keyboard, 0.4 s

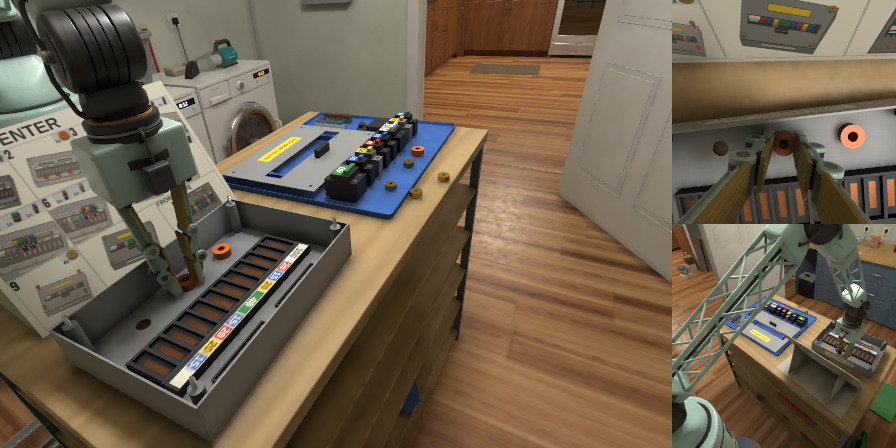R -284 396 487, 0 100 0, 67 0 75, 28. Base. Camera 1312, -5 55 83, 100 9 0

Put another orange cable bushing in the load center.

> r7 z11
